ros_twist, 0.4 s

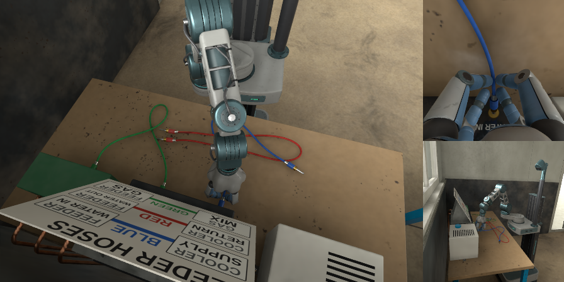R 565 39 53, 14 -2 -99, 78 62 10, 16, tips 0 -15 157, 18 0 157, 0 19 158, -23 0 158. Base. Camera 790 71 830, -45 -12 -88, -19 98 -4

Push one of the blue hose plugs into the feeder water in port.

twist: {linear: {x: 0.026, y: -0.004, z: 0.002}, angular: {x: 0.00, y: 0.00, z: 0.00}}
gripper: {position: 0.000}
thumb: {thumb_x: 0.000, thumb_y: 0.036, thumb_z: -0.019}
index: {index_x: -0.053, index_y: 0.000, index_z: -0.028}
middle: {middle_x: 0.000, middle_y: -0.056, middle_z: -0.030}
ring: {ring_x: 0.055, ring_y: 0.000, ring_z: -0.030}
cmd_vel: {linear: {x: 0.000, y: 0.000}, angular: {z: 0.000}}
